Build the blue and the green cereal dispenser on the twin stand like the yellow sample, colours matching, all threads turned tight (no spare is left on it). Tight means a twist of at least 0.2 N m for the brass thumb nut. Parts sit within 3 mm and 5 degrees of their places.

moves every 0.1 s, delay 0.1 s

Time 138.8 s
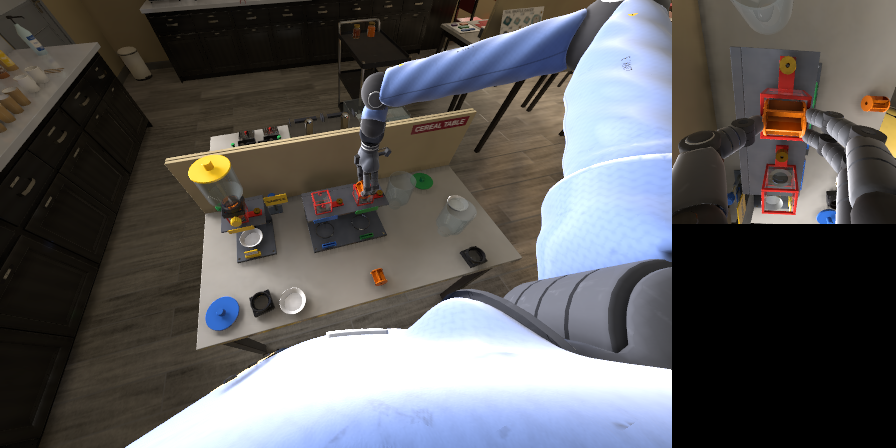C555 R527670412500600500526500403050t500464676i515536678m485536678e618538377 E485556

Rt500499500i500501500m500501500
Rt500498500i500503500m500503500
Rt500497500i500504500m500504500
R499497499t500492500i500508500m500508500
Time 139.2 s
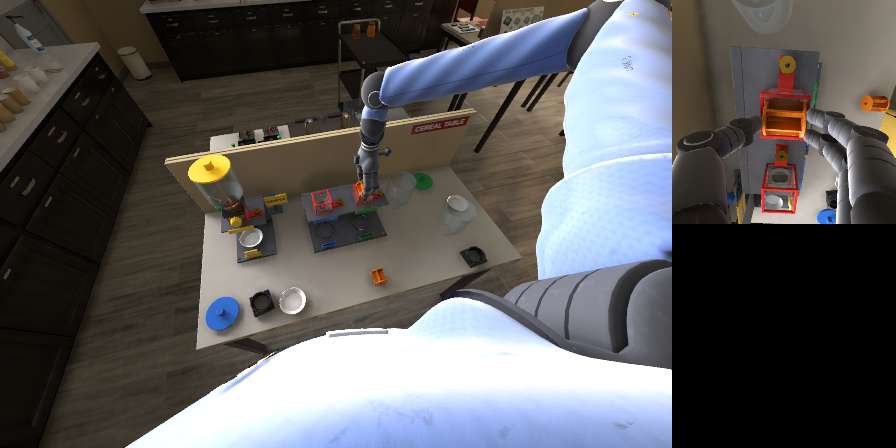C555 R527669412500600500526500403055t500461676i515539678m485539678e618538377 E485556

R500490496t500486500i500512500m500512500
R502483491
R506482477t500493500
R510485463
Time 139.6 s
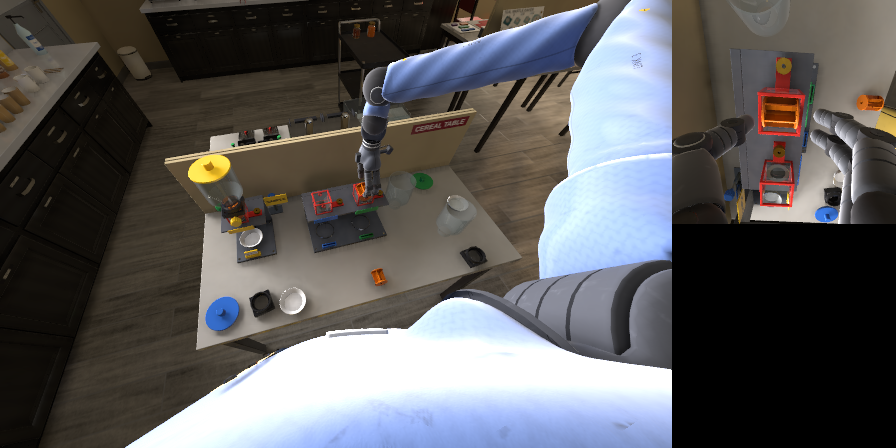C555 R528665409500600500526500403079t500448676i515550678m485550678e620537376 E485556

R513492453e522498486
R514501449e520502487
R513515451e519511489
R513527454e517519491
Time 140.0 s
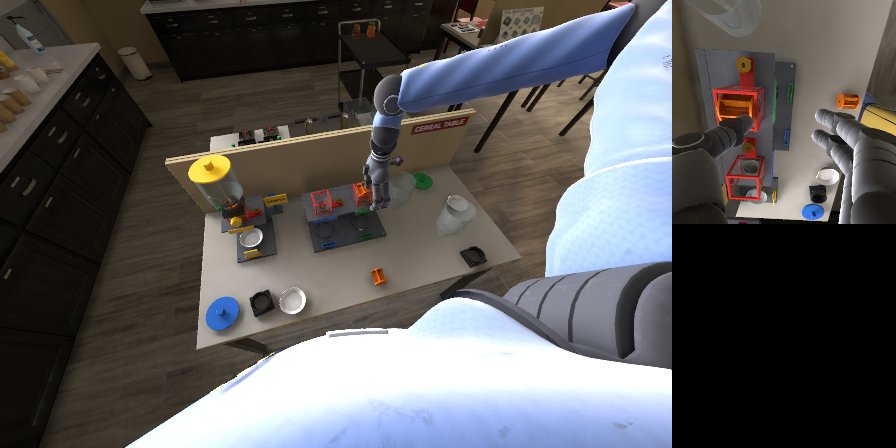C555 R534666388500600501525501403081t500447676i515551678m485551678e630537370 E485556

R511535459
R508538462
R507540461
R507539460e505527498
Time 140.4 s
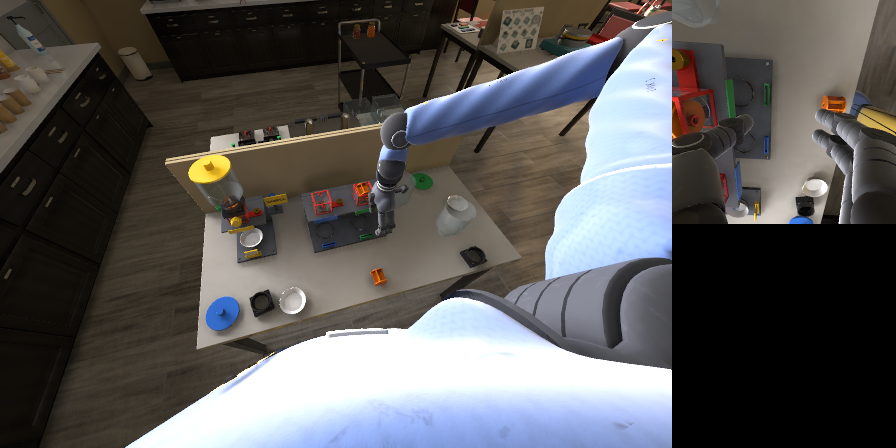C555 R538680373500600500526500403081t500447676i515551678m485551678e633545369 E485556

R507537458
R506535457
R506534456500499500500
R506534457e504527497
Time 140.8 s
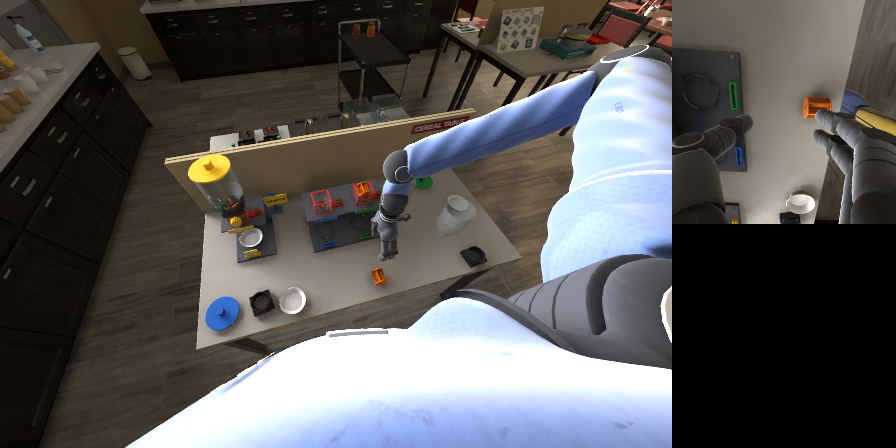C555 R541696356500600500526500403081t500447676i515551678m485551678e634556369 E485556

R505535459e503528497
R504533465
R503528476e508531490
R502520487e513528486
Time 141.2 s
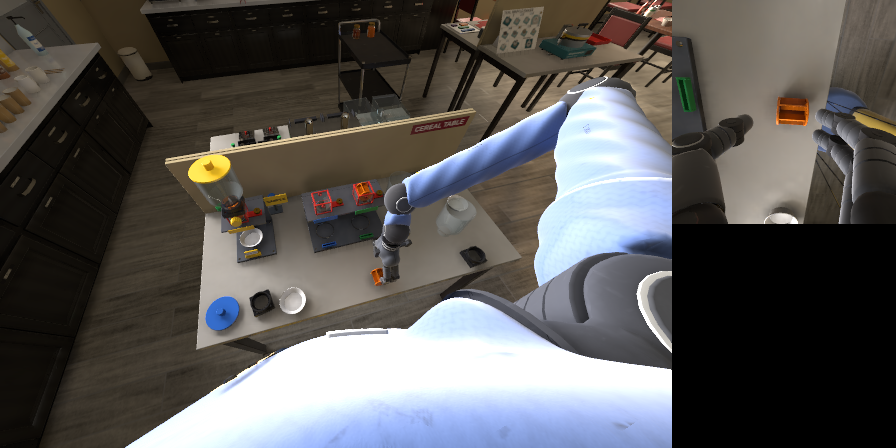C555 R543712340500600500526500404081t500447676i515551678m485551678e633572368 E485556

R501511494e511516489
Re508504494
hold
hold
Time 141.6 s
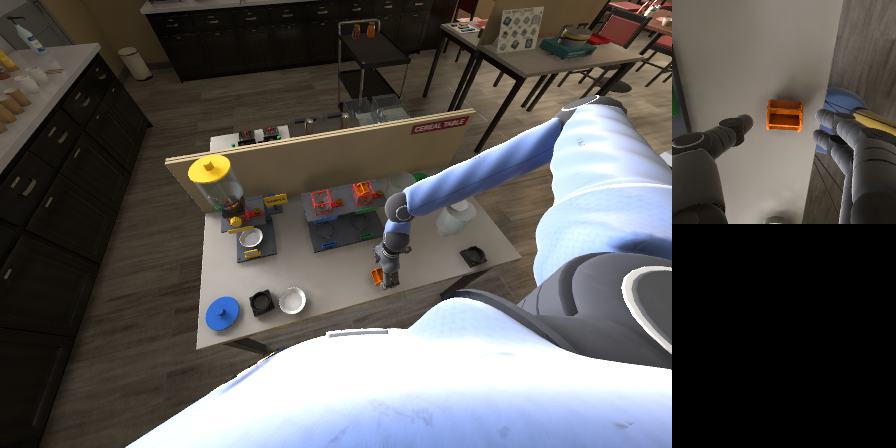C555 R543715338500600500526500404081t500447676i515551678m485551678e634576366 E485556

hold
hold
R497506498500501500500t500509500i500492500m500491500
R495513497t500512500i500488500m500488500
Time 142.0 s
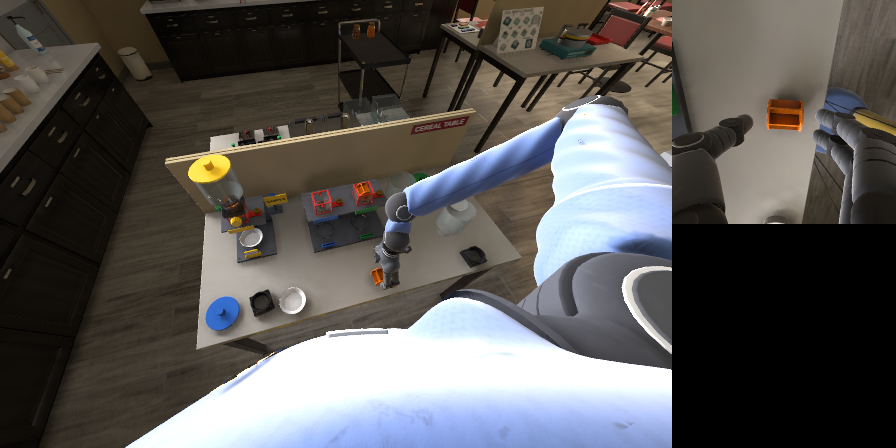C555 R543715338500600500526500404081t500447676i515551678m485551678e634576366 E485556

R496515497t500512500i500488500m500488500
R498513498t500512500i500488500m500488500
R499507498t500512500i500488500m500488500
Rt500505499i500496499m500496499
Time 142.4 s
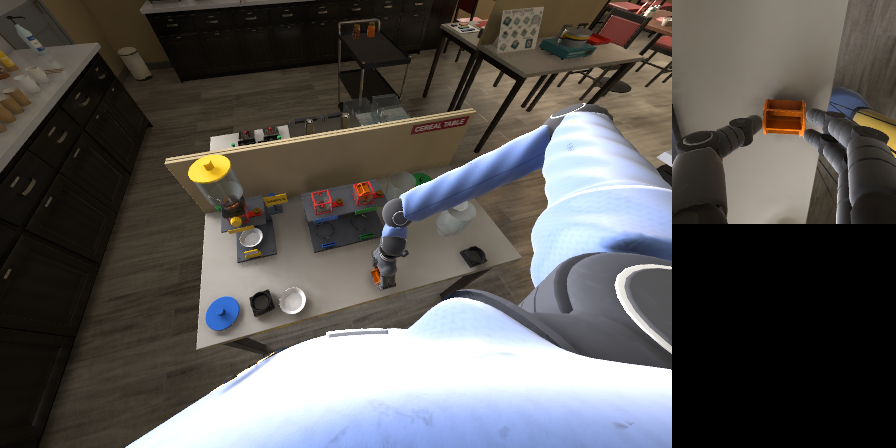C555 R542722338500600500526500403053t500462677i515537678m485537678e632581366 E485556

Rt500511497i500492498m500492498
R499500499t500520494i500486496m500486496
Rt500521493i500485496m500484496
Rt500522493i500483496m500482496
Rt500522494
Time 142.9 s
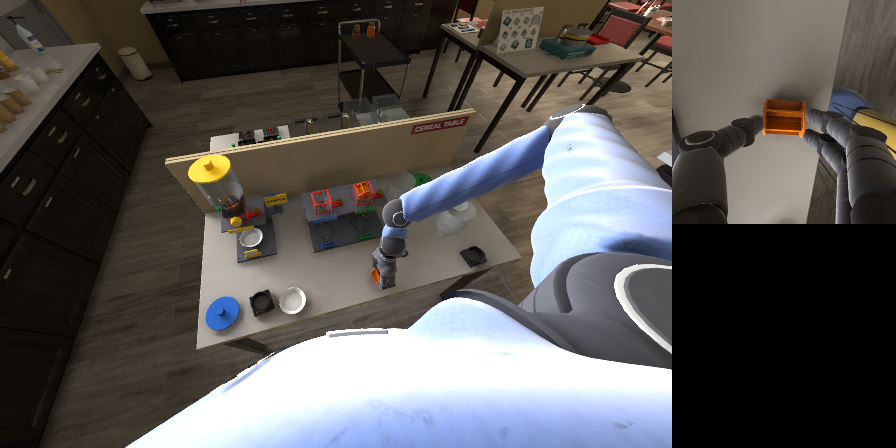C555 R542722338500600500526500403050t500463676i515536678m485536678e632581366 E485556

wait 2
R497490501
R494479505
R485469514
R477464521e485476515
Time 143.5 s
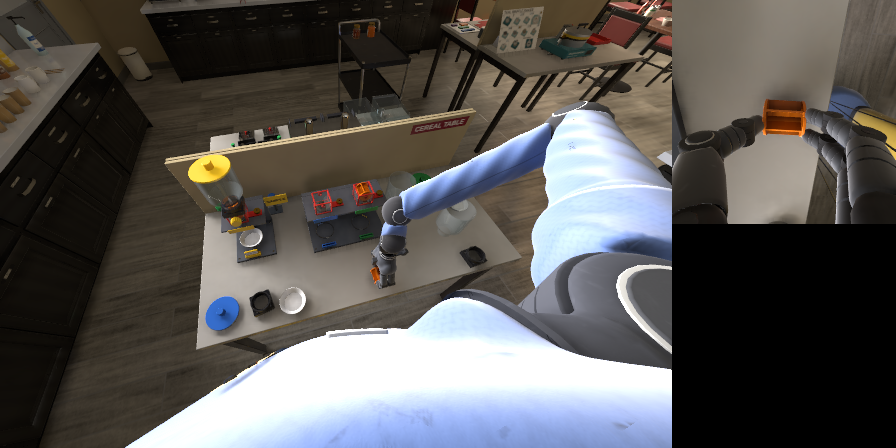C555 R540716339500600500525500403050t500464676i515536678m485536678e631577368 E485556

R472462527e479474518
R471460529e479472517
R471460529e480473515
R472460529e482472513
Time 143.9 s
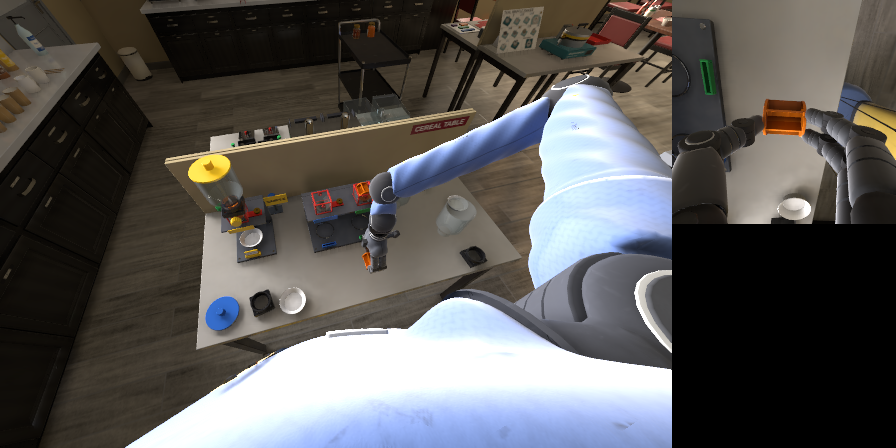C555 R529700351500600500525500403050t500464676i515536678m485536678e622565376 E485556

R472460529e483472512
R472459528e482471511
R472458527
R473457527
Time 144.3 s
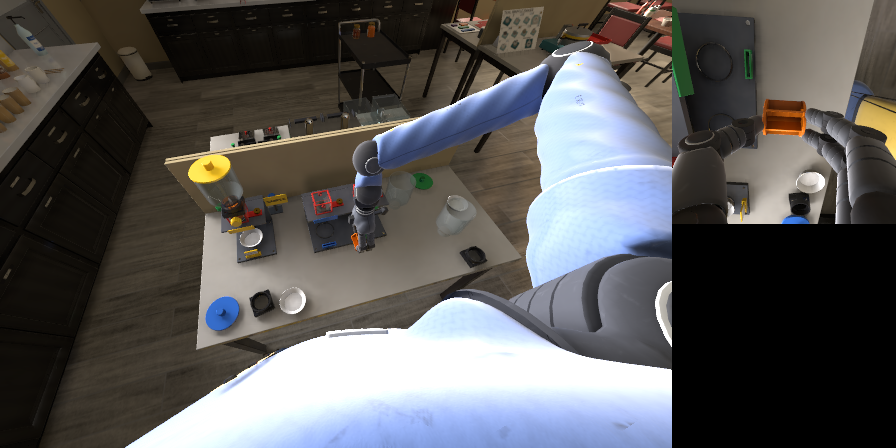C555 R518684364500600500526500403050t500464676i515536678m485536678e613553381 E485556

R475457527
R475457526e486471505
R473459528e481472506
R470464530e477474507
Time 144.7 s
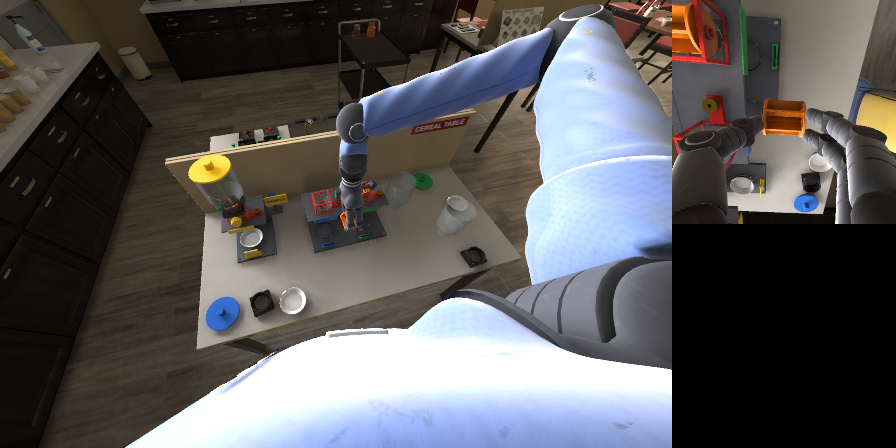C555 R509668374500600500526500403050t500464676i515536678m485536678e608544383 E485556

R465472534e469467508
R463481536e466471508
R463490537e465488509
R467498533e470501509
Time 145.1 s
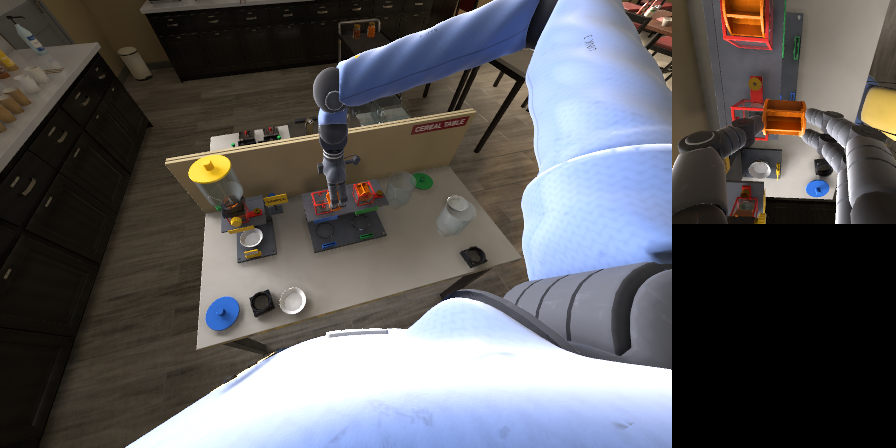C555 R495656389500600500526500403050t500464676i515536678m485536678e594531386 E485556

R476507523e479506507
R486511512
R495508504
hold
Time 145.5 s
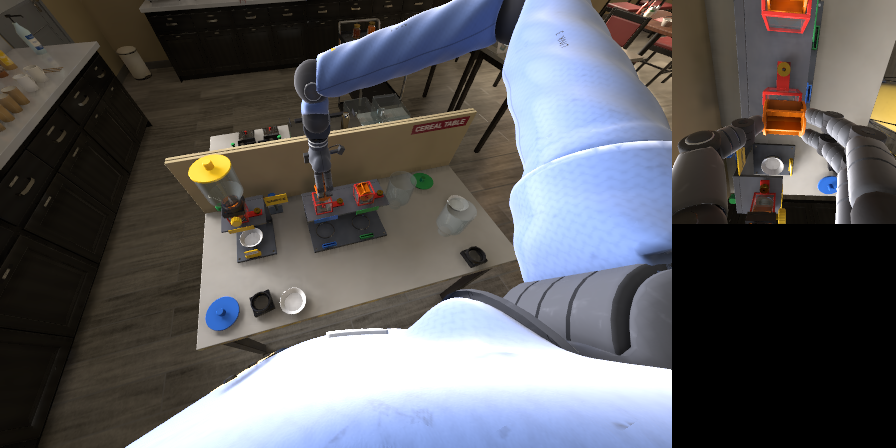C555 R485659400500600499526499403050t500464676i515536678m485536678e583532389 E485556

hold
hold
hold
R497505499500499500500
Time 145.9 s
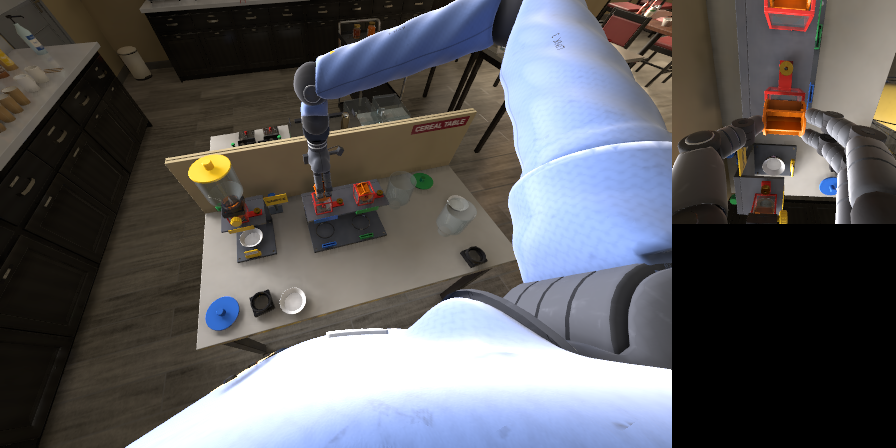C555 R484659400500600500526500403050t500464676i515536678m485536678e583532390 E485556

R497511498499499500500
R498515498
R499516499
R499516499
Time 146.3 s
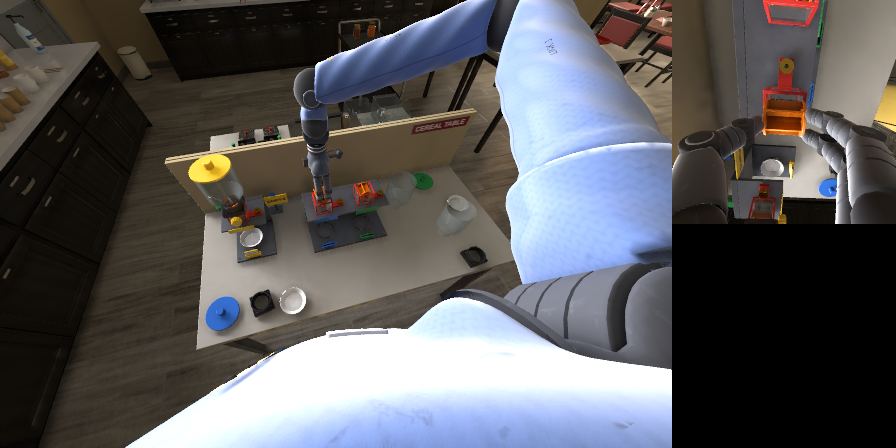C555 R484664400500600499526499404050t500464676i515536678m485536678e582535390 E485556

R499514498
R499509498
hold
hold
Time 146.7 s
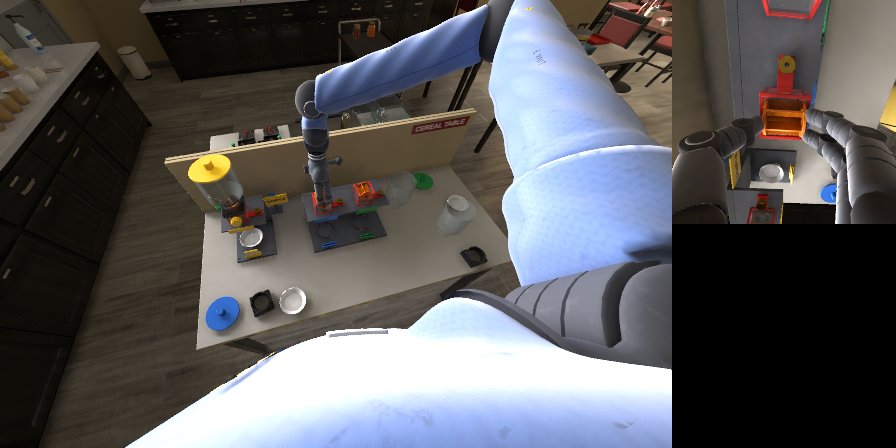C555 R484670400500600499526499404050t500464676i515536678m485536678e581539391 E485556

hold
hold
R500498499t500516496i500487497m500486497
Rt500506499i500496499m500495499
R499497498t500499500i500501500m500501500
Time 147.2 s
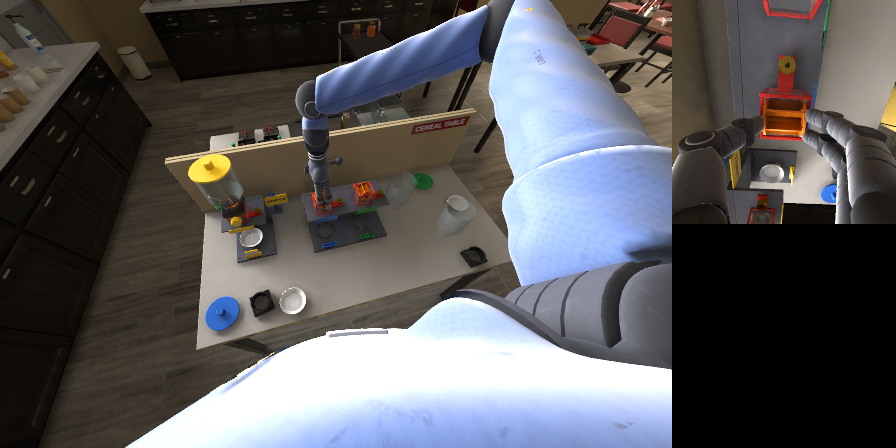C555 R484670400500600499526499404050t500463676i515536678m485536678e581539391 E485556

Rt500498500i500502500m500502500
R499498499t500497500i500503500m500503500
R499497499t500497500i500504500m500504500
R498491500i500503500m500503500
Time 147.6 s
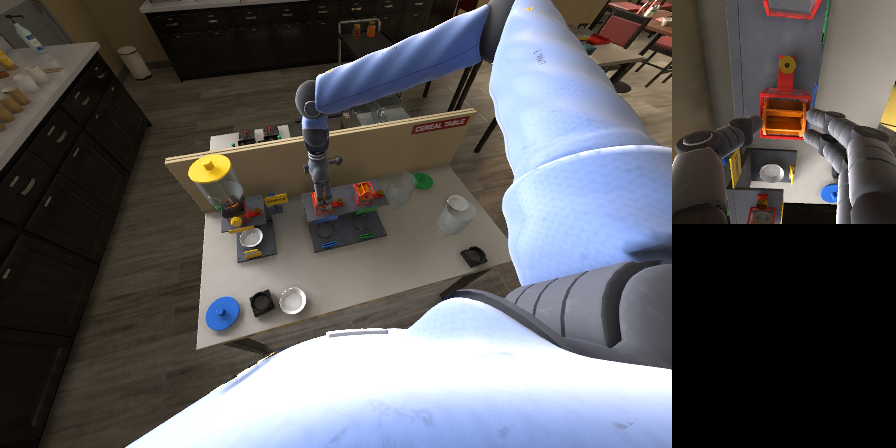C555 R484669400500600499526499404056t500460676i515539678m485539678e581539391 E485556

R496483501500502500500t500498500
R488479508501508500500e494489500
R479480515501514501500t500499500
R473483520501517501500t500499500
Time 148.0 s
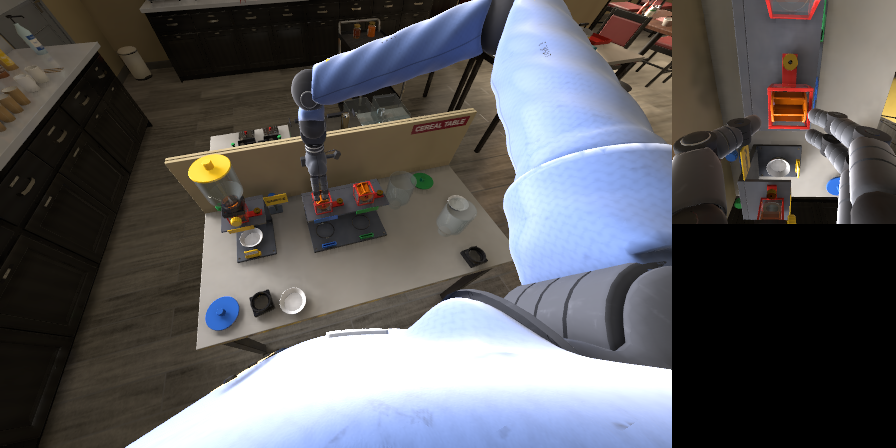C555 R480663403499600500519500402061t500458676i515541678m485541678e580535391 E485556

R472486521501517501500
R473489520501518501500
R475491520502519502500
R476493519502518502500
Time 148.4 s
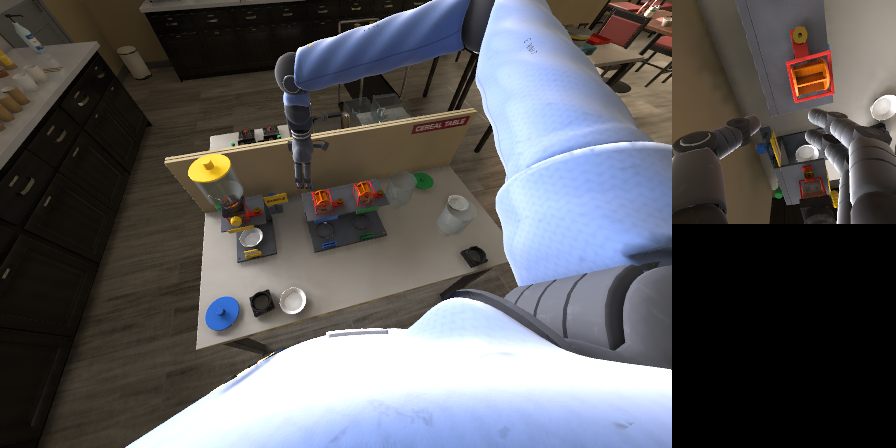C555 R469657412498600501492501400061t500457676i515541678m485541678e572535392 E485556

R477495519502518502500e479504503
R477499519502518501500
R477501519502519501500
R478504518502519502500
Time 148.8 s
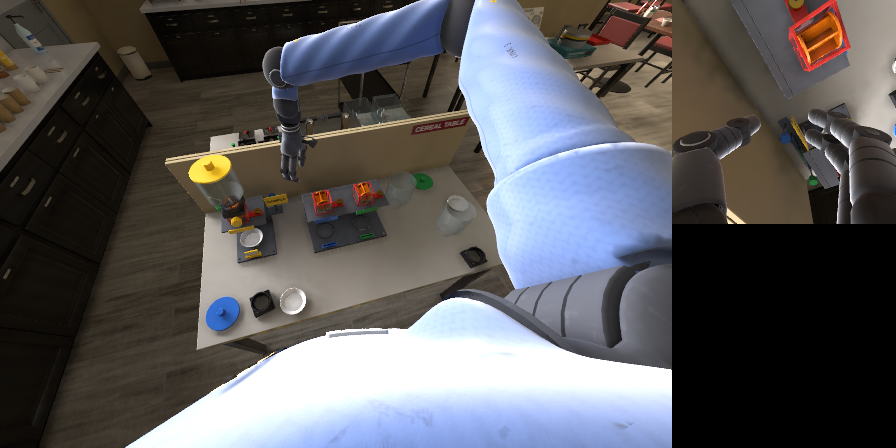C555 R459658421497600504466502406061t500457676i515541678m485541678e563537393 E485556

R479505518502518502500
R480509516502518502500
R480511515502519502500
R480513513502518502500
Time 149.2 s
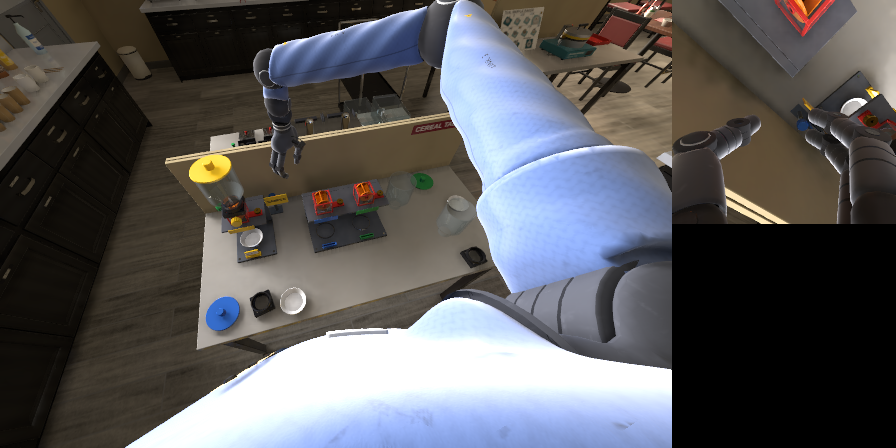C555 R451661429496600506441503419061t500457676i515541678m485541678e555542394 E485556

R480515512502518501500
R479517509502518501500
R480520507502519502500e478519500
R480521503503519502500
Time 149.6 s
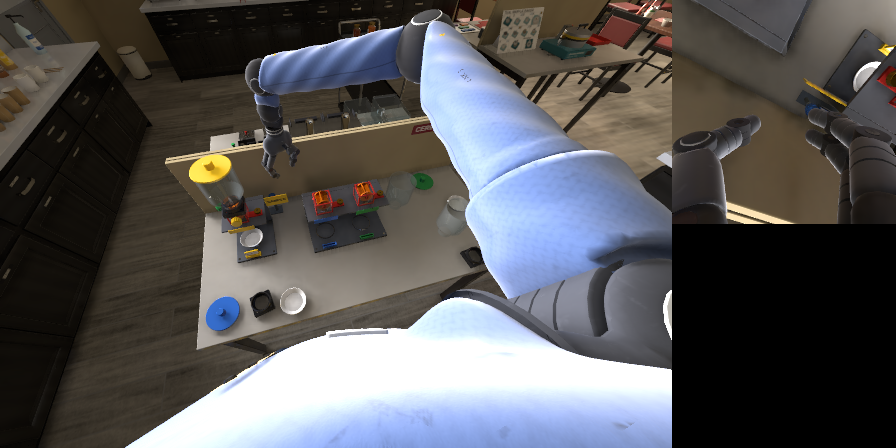C555 R443668435496600509421503438061t500457676i515541678m485541678e545550394 E485556

R480522499502518502500
R479523496502518502500
R479524494502518501500
R479525491502518501500
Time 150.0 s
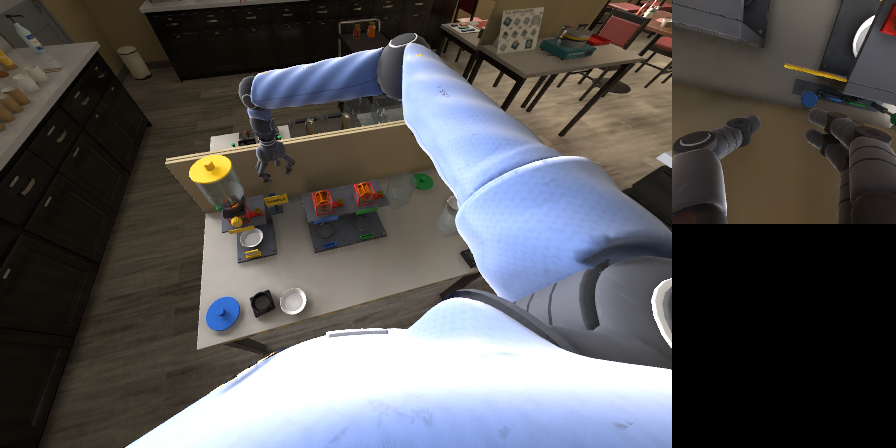C555 R434679435497599512407502462061t500457676i515541678m485541678e536559393 E485556

R479527488502518502500
R480530489502518502500
R481532491502516501500
R486527496502511501500
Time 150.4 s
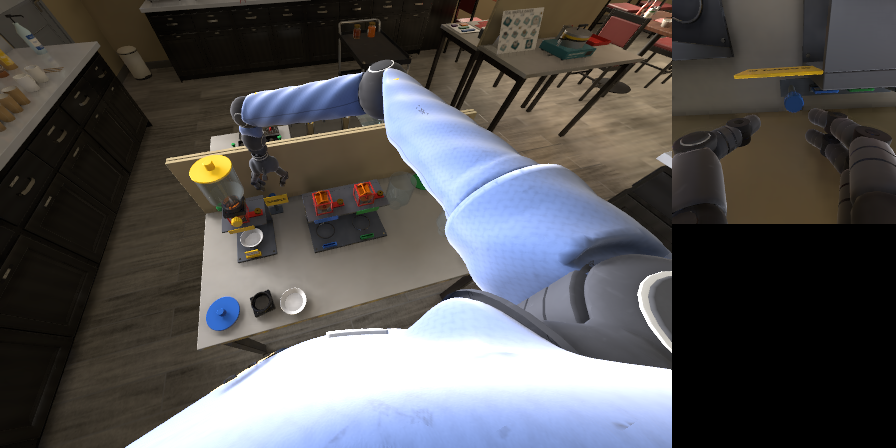C555 R425693431499599515400500491061t500457676i515541678m485541678e524573390 E485556

R491519499501506501500e486514495
R497509501
R499502499
R500498499
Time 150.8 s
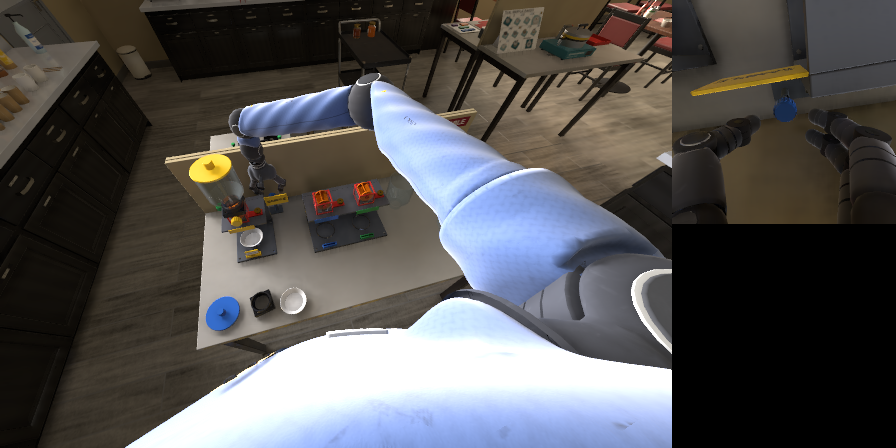C555 R423698431499599515400500497061t500457676i515541678m485541678e521575389 E485556

hold
hold
hold
R498508497t500508500i500492500m500492500
R498517496t500512500i500488500m500488500
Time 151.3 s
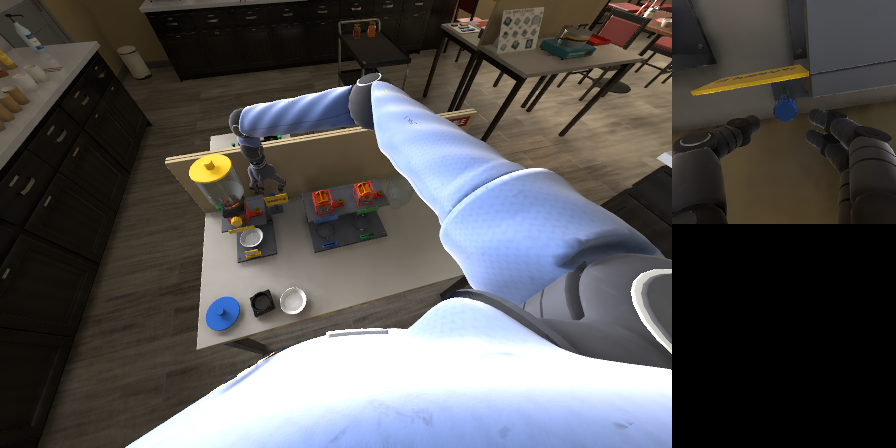C555 R423698431499599516400499496061t500457676i515541678m485541678e521575389 E485556

R499520496t500512500i500488500m500488500
R499516498t500512500i500488500m500488500
R499508499t500511500i500489500m500488500
R500501499t500511500i500489500m500488500
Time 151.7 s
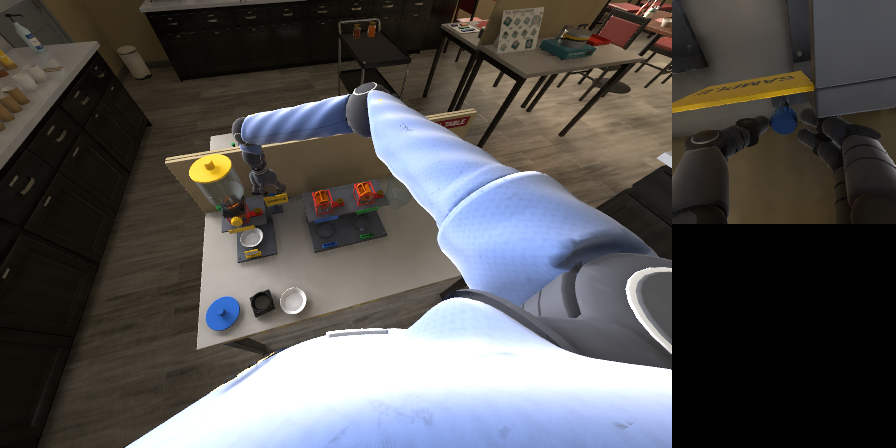C555 R422706431499599515400500496036t500470676i515528678m485528678e519580388 E485556

Rt500502499i500499499m500500499
Rt500510495i500494497m500496497
Rt500518492i500488495m500490495
Rt500519492i500485495m500487495
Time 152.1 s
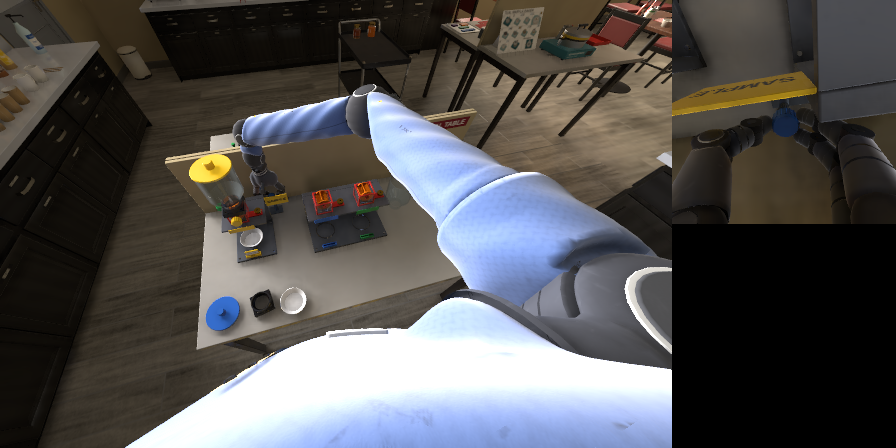C555 R422707431499599516400499496027t500475676i515525678m485524678e519581388 E485556

Rt500519493i500483495m500485496
hold
Rm500486496
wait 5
R500498498
hold
hold
hold
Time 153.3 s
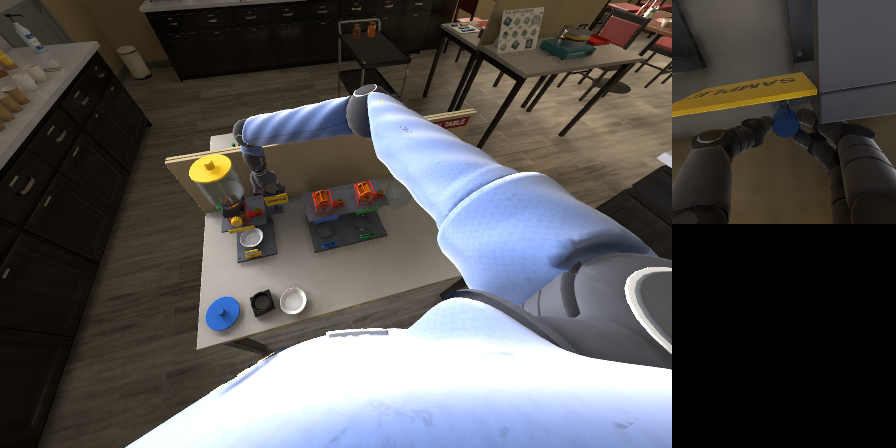C555 R423707430499599516400499496025t500476676i515524678m485522677e520581388 E485556

R500489499
R500479499
R500472499
R499469498500500499500e499483502
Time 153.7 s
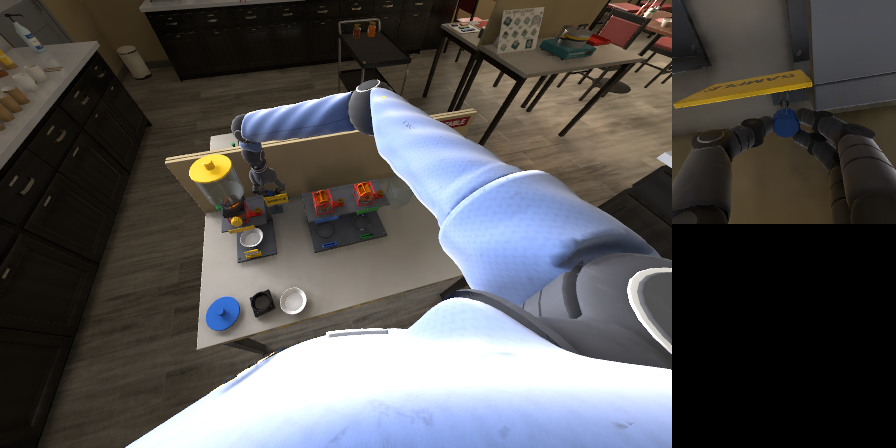C555 R423701430499599516400499496025t500476676i515524678m485522677e521578388 E485556

R499468498e497481502
R499467499500499500500e501482503
R501461497500498503500e515481506
R503453496500496506500e530478508
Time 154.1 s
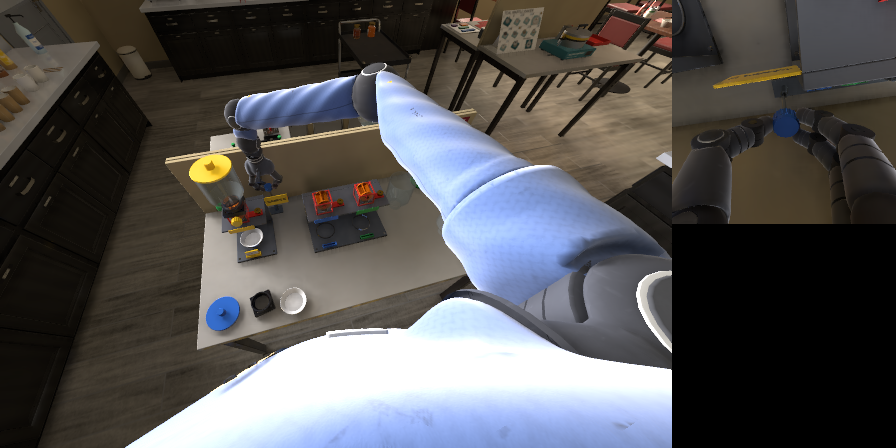C555 R423686430497599516400498495025t500476676i515524678m485522677e526568391 E485556

R506449492499493511500e549482509
R509450488498492515500e563488508
R513456482497492517500e571493505
R516463476495492517500e571502501
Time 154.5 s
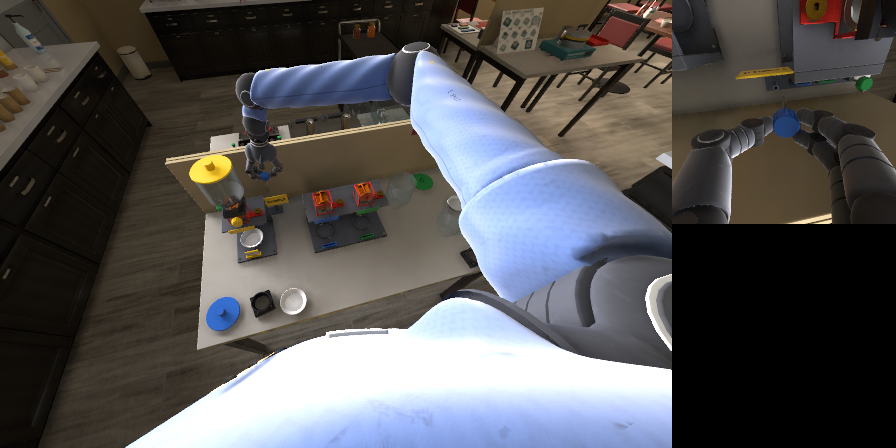C555 R426666425476596513404479485025t500476676i515524678m485522677e550561394 E485556

R518472470494494518500e573514496
R520483465492496518500e573524491
R521494463491498518500e571533486
R521500464490501517500e567536482
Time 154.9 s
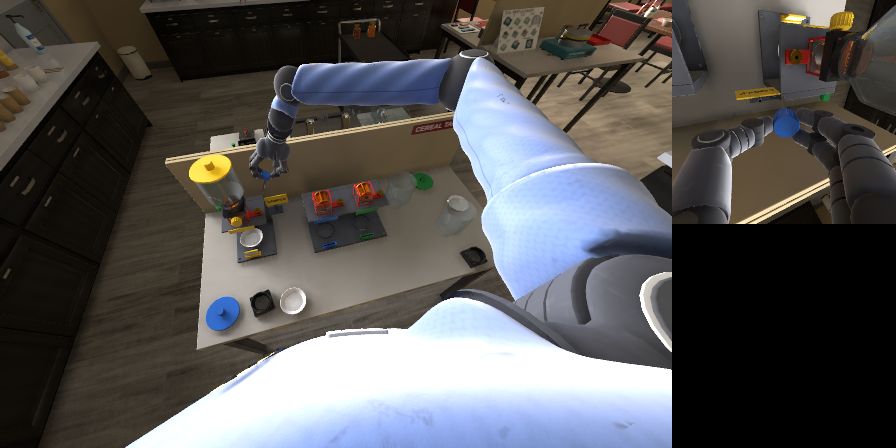C555 R432658414456590504412457482025t500476676i515524678m485522677e573565393 E485556

R522504468490504516500e563535479
R523504474491506515500e559533476
R525507477491508514500e560533472
R525508478491510514500e558532469
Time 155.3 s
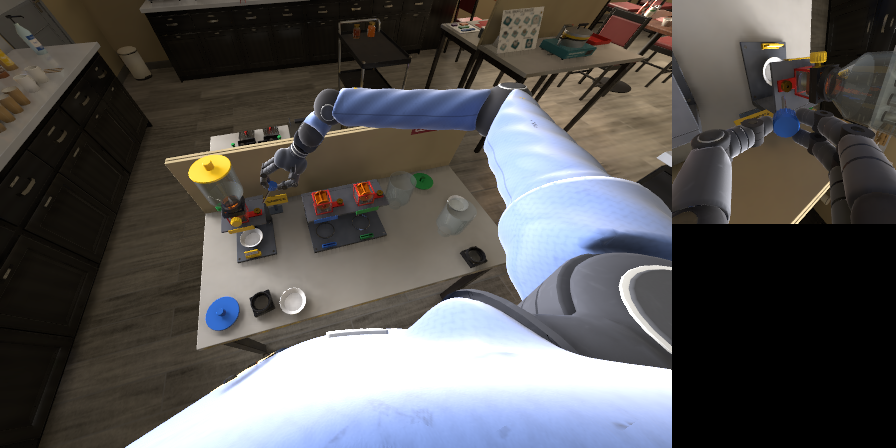C555 R441659401437578498422437494025t500476676i515524678m485522677e598578384 E485556

R525510478492512513500
R523508479492514513500
R521508480493515512500
R519508481494515511500
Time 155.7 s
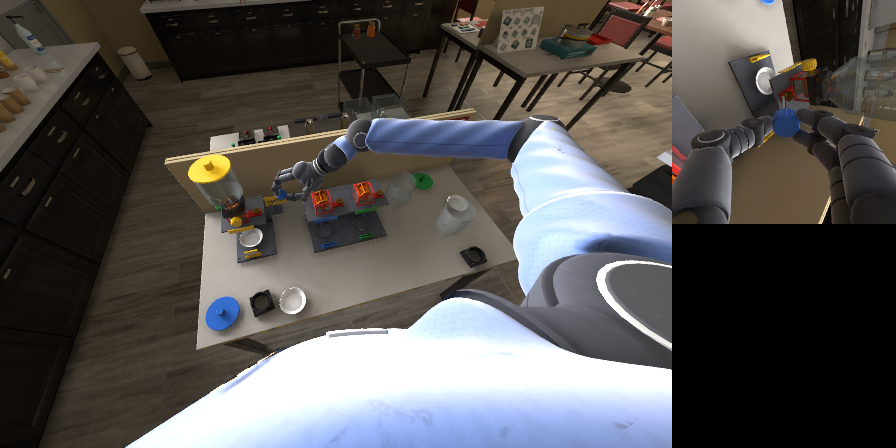C555 R451662393425566502436425516025t500476676i515524678m485522677e619590372 E485556

R518508482495516511500
R517507482496517511500
R517506483496517510500e531518467
R516506483496517510500i500483494
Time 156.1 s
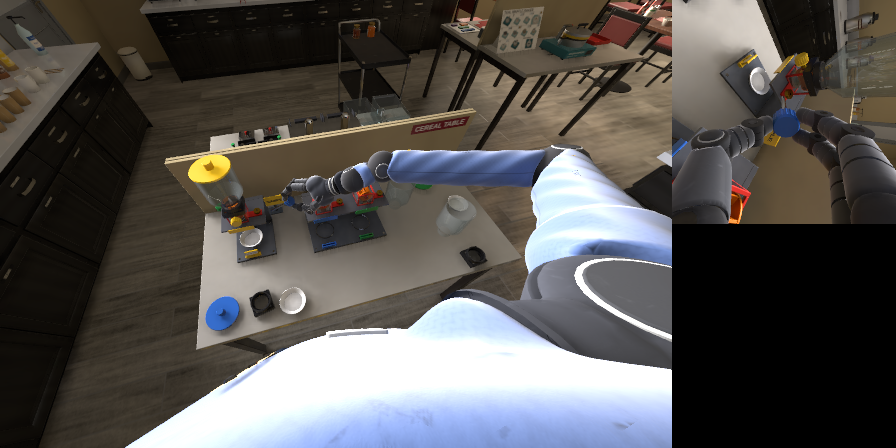C555 R459665386418555517453419535025t500476676i515524678m485522677e634600358 E485556

R514506484497517510500
R514507484498517509500
R514506484499518509500
R514506484499518509500
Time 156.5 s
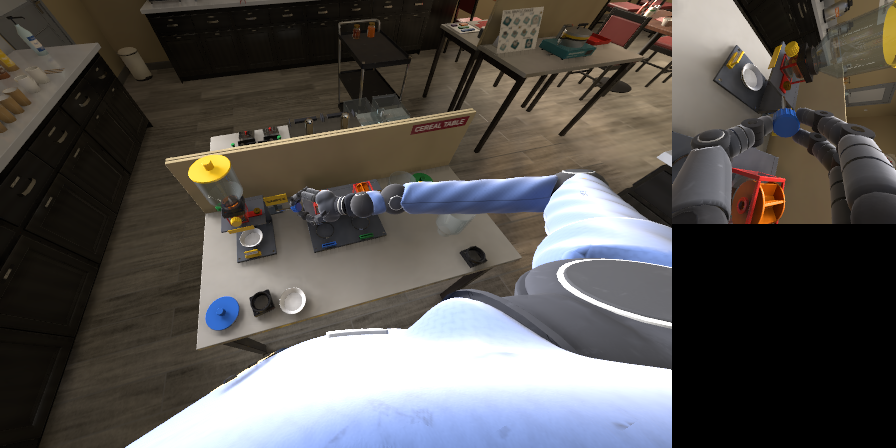C555 R465667381418545535474416548025t500476676i515524678m485522677e643608346 E485556

R513506484499518510500
R512506485500518509500e503534469
R512506484500518509500e498538469
R512506485501519509500e493544467
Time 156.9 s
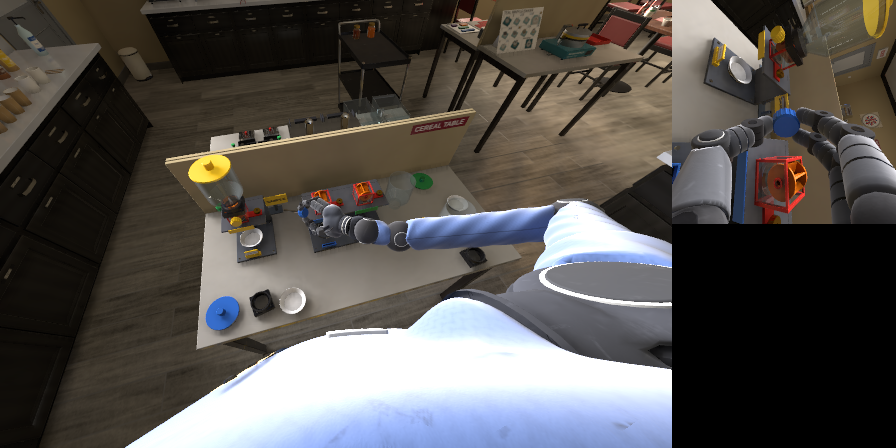C555 R471670376424536554498415553025t500476676i515524678m485522677e647621333 E485556

R512506485501519509500
R512506485501519508500
R512507485502519508500
R512507485502520508500
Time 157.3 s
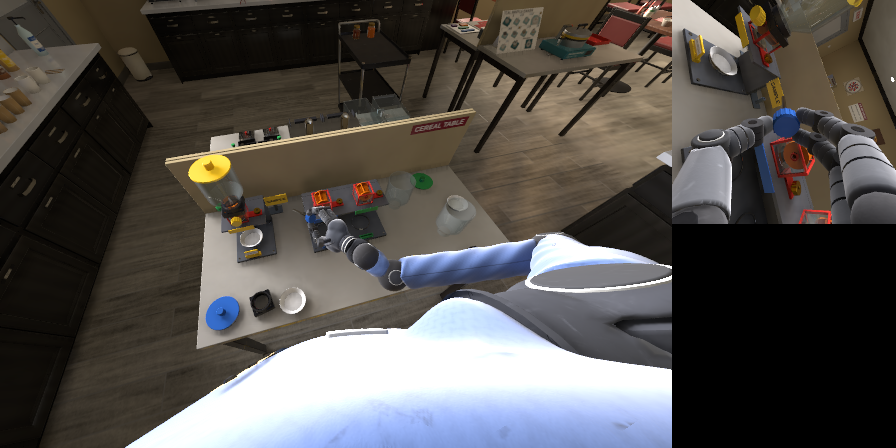C555 R478672371437528572522417551025t500476676i515524678m485522677e642639320 E485556

R513506485502520508500
R513506485503520508500
R513507485503520508500e466544456
R514507486503519508500
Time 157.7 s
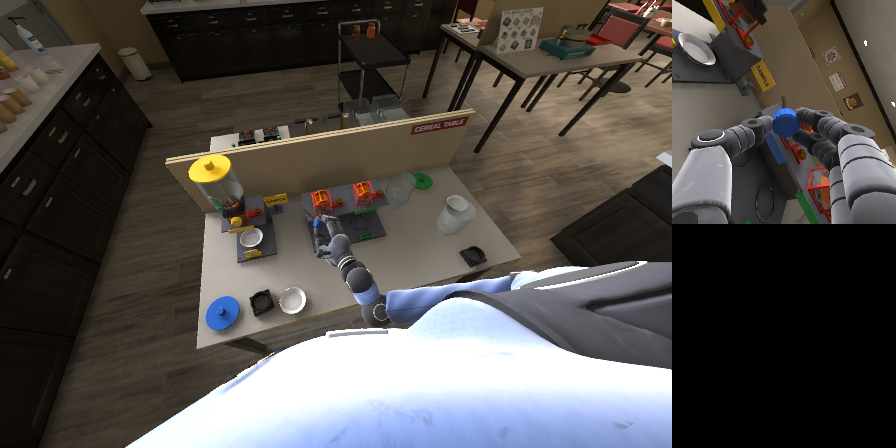C555 R485675365455520587544420541025t500476676i515524678m485522677e632660301 E485556

R514507486503519508500e467536453
R514508487504519507500e467536440
R511506492503516506500e470530440
R508505499503513505500e475521451
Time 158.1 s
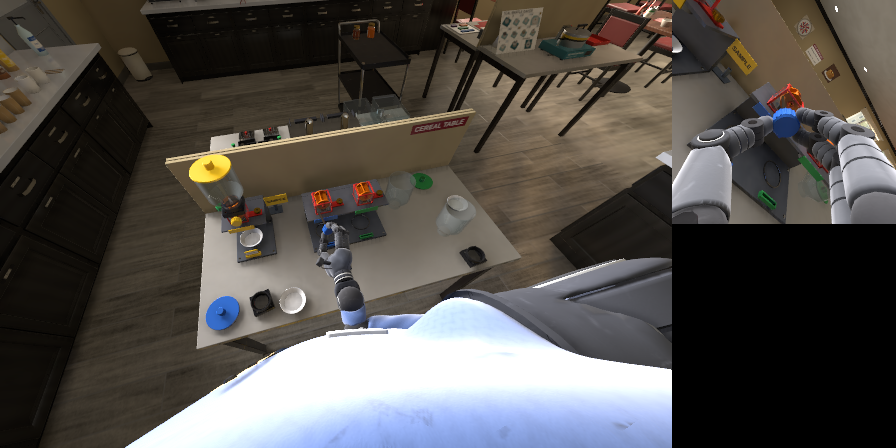C555 R492678361477513596561425525025t500476676i515524678m485522677e619674282 E485556

R503502501502508503500e483512471
R500500501
hold
hold
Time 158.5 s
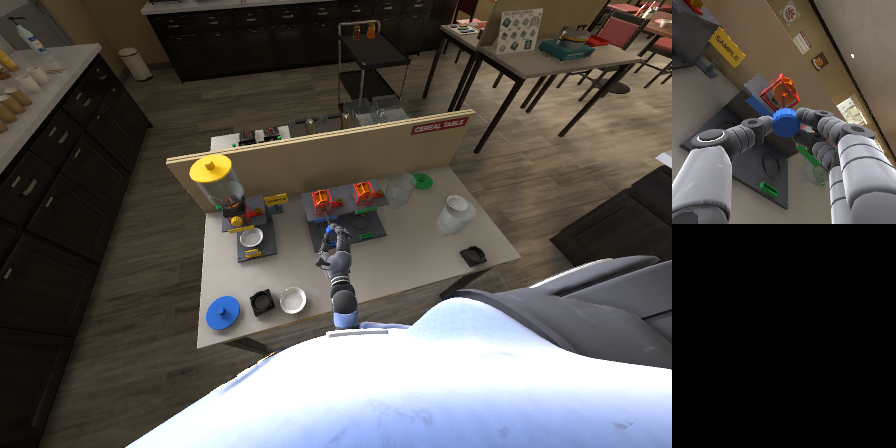C555 R494679362485511598566427518025t500476676i515524678m485522677e612680269 E485556

hold
hold
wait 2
R498499499
hold
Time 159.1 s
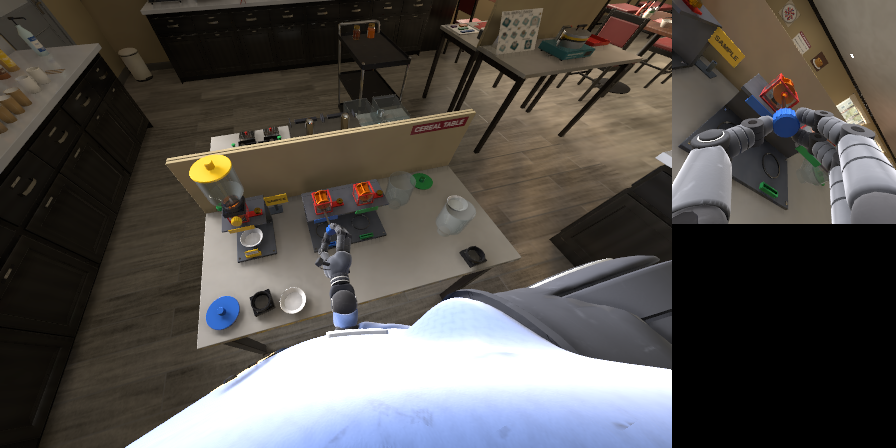C555 R494679362485511598566427518025t500476676i515524678m485522677e612680269 E485556

hold
hold
R499501502503501501500e499501495
R499502504505502502500e497502491
R499502502e498502494
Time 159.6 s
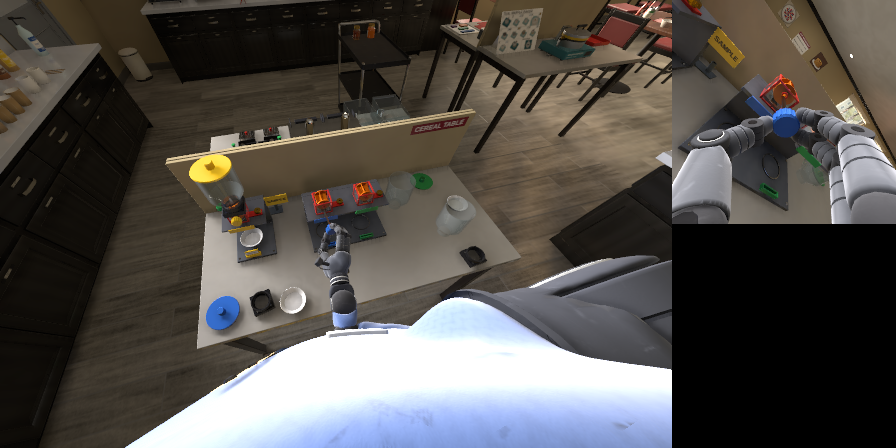C555 R494680362486509599566427516025t500476676i515524678m485522677e611680268 E485556

Re501500498
R500499499501500500500
R500499499
hold
